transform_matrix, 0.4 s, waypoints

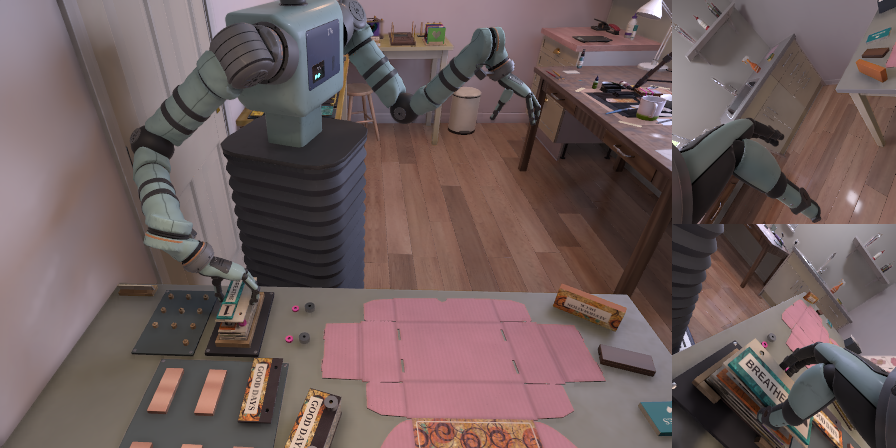R 67 -475 899, 2 -1 -100, 93 35 1, 53, tips 13 6 105, 20 73 105, 5 72 106. L 524 184 1116, 0 0 -100, -100 0 0, 81, tips 13 10 103, 18 -89 104, 3 -90 105. Base. Camera 525 -971 1519, -34 75 -57, 92 40 -3
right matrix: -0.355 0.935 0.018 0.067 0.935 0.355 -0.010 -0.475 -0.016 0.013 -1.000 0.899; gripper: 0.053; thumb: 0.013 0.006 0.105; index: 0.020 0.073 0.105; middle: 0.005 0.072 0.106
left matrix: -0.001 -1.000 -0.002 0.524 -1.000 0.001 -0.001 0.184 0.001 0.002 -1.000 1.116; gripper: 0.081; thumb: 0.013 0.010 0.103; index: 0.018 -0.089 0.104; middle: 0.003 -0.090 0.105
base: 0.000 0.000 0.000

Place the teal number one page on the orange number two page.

right matrix: -0.355 0.935 0.018 0.066 0.935 0.355 -0.009 -0.475 -0.015 0.014 -1.000 0.895; gripper: 0.039; thumb: 0.013 0.010 0.105; index: 0.020 0.072 0.105; middle: 0.005 0.068 0.105
left matrix: -0.001 -1.000 -0.002 0.524 -1.000 0.001 0.000 0.184 0.000 0.002 -1.000 1.116
